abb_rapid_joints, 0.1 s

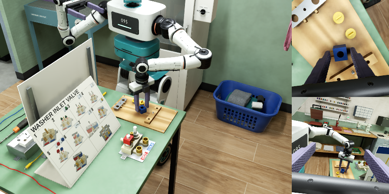R joints 45 34 5 128 -60 80 -12, 306 -82 429, -2 99 -12, 100 3 3, 128. L joints 68 69 -76 118 -100 88 -58, 385 312 29, 0 0 -100, -96 28 0, 52. Torso joints 378. Base. Camera 1347 1070 992, -64 -49 -59, -61 79 0
T_ROB_R: MoveAbsJ [45.1,33.8,4.8,128.1,-59.6,80.2,-11.9], vmax, fine, tool0;
T_ROB_R: g_MoveTo 128.0;
T_ROB_L: MoveAbsJ [68.1,68.9,-75.8,118.3,-99.6,88.2,-57.8], vmax, fine, tool0;
T_ROB_L: g_MoveTo 52.3;
Set_torso [378.2];
Set_base [0.0,0.0,0.0];

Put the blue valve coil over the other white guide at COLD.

T_ROB_L: MoveAbsJ [68.1,68.9,-75.7,118.3,-99.6,88.2,-57.3], vmax, fine, tool0;
T_ROB_L: g_MoveTo 28.3;
Set_base [-0.2,-0.1,0.0];
